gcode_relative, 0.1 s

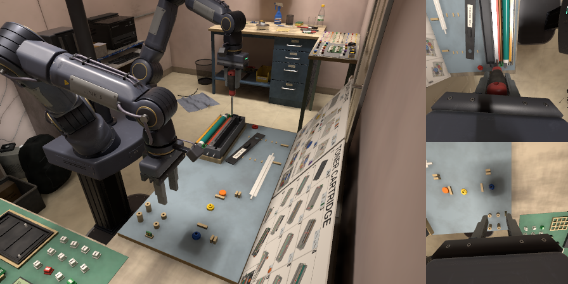R 504 -338 167, 0 0 -100, 1 -100 0, 40. L 444 228 220, 0 0 -100, -99 14 0, 33. Base. Camera 818 -738 636, -36 75 -55, 91 42 -2

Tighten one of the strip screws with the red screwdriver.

T2 G91 G1 X0.0 Y0.0 Z0.0 A0.1 B0.0 C-12.8 S0.0
